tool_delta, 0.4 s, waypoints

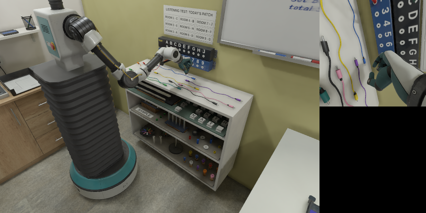R 180 606 1237, 54 83 -13, 28 -3 96, 8, tips 17 30 106, 18 63 108, 6 44 74, -10 40 66, -21 39 59. Base. Camera 1549, -2 58 81, 100 3 0

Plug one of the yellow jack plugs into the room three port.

R468440565523495538501t500499500i499500500m500500500r500500500l501500500 B500500500
